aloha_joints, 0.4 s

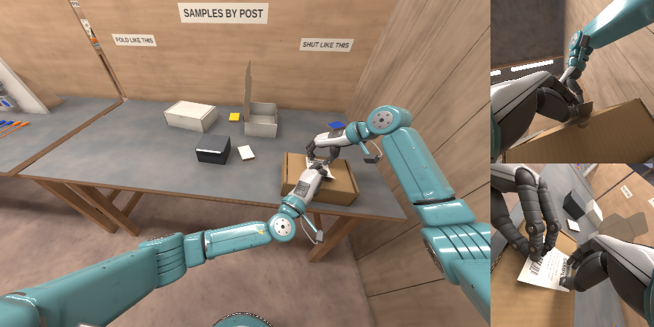R joints 64 25 -28 79 61 -83 -43, 637 -187 877, 15 -6 -99, 42 91 1, 29, tips 15 25 125, 21 69 125, 4 68 126. L joints 46 -1 -72 80 -76 -41 117, 555 -181 883, 71 -60 -37, -46 1 -89, 0, tips 15 -41 123, 21 -52 125, 4 -53 124. Torso joints 218. Base. Head 8 45. Camera 187 11 1274, 70 10 -71, 14 -99 0
[0.798, -0.023, -1.254, 1.403, -1.330, -0.723, 2.049, 0.00, 0.015, -0.041, 0.123, 0.021, -0.052, 0.125, 0.004, -0.053, 0.124, 1.120, 0.438, -0.493, 1.371, 1.073, -1.444, -0.749, 0.30, 0.015, 0.025, 0.125, 0.021, 0.069, 0.125, 0.004, 0.068, 0.126, 0.218, 0.000, 0.000, 0.000, 0.141, 0.785]

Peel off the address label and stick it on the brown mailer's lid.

[0.800, -0.025, -1.253, 1.397, -1.330, -0.721, 2.051, 0.01, 0.015, -0.046, 0.121, 0.020, -0.047, 0.123, 0.004, -0.051, 0.123, 1.090, 0.437, -0.495, 1.359, 1.066, -1.407, -0.774, 0.30, 0.015, 0.024, 0.125, 0.022, 0.069, 0.125, 0.004, 0.068, 0.125, 0.218, 0.000, 0.000, 0.000, 0.142, 0.785]
